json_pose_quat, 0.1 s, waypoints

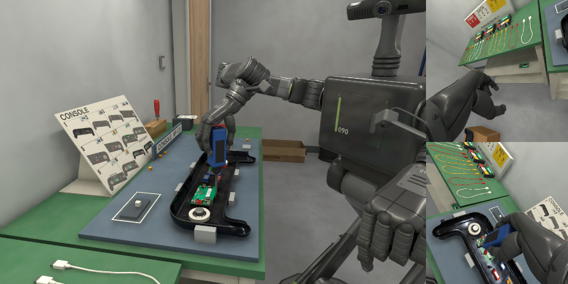R 480 -105 193, 0 3 -100, 100 -8 0, 36, tips 15 21 124, 21 71 126, 4 73 125, -14 73 120, -28 68 109. L 423 311 167, -1 0 -100, -100 0 1, 24, tips 15 -20 125, 15 -74 126, 6 -44 74, -10 -40 66, -21 -39 59. Base. Camera 755 470 428, -39 -86 -32, -91 41 1
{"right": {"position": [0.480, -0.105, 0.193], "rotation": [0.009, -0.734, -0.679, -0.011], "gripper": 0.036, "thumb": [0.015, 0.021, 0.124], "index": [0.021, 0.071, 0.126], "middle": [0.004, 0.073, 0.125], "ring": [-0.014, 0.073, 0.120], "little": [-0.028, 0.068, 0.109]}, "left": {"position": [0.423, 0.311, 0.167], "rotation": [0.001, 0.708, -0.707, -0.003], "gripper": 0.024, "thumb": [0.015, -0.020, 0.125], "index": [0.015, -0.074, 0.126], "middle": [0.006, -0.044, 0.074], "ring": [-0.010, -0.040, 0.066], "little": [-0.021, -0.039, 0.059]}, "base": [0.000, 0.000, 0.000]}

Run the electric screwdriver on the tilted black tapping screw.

{"right": {"position": [0.486, -0.101, 0.196], "rotation": [0.006, -0.734, -0.679, -0.007], "gripper": 0.021, "thumb": [0.016, 0.061, 0.109], "index": [0.020, 0.049, 0.119], "middle": [0.005, 0.061, 0.122], "ring": [-0.012, 0.065, 0.118], "little": [-0.027, 0.068, 0.109]}, "left": {"position": [0.424, 0.311, 0.166], "rotation": [0.001, 0.708, -0.707, 0.001], "gripper": 0.025, "thumb": [0.015, -0.019, 0.125], "middle": [0.006, -0.044, 0.075], "ring": [-0.010, -0.040, 0.065], "little": [-0.022, -0.039, 0.060]}, "base": [0.001, 0.000, -0.001]}
